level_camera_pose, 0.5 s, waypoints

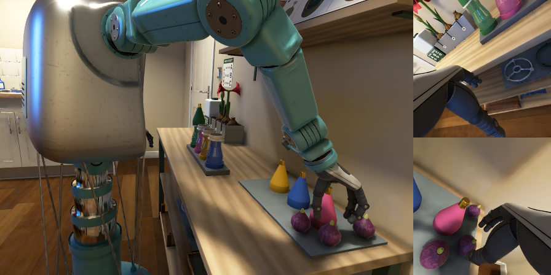R 309 285 483, 0 100 0, 100 0 -2, 56, tips 15 11 125, 21 83 126, 4 83 125. L -322 350 1161, 0 100 0, -77 0 -64, 96, tips 15 12 123, 21 -106 124, 4 -106 125. Base. Camera 368, 1 24 97, 100 -5 0
R577571371500600500600500498056t500500500i500500500m500500500 L420588540500600500423500436096t500500500i500500500m500500500 B500500500

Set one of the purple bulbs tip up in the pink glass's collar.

R577582371500600500600500498046t500504500i500494500m500494500
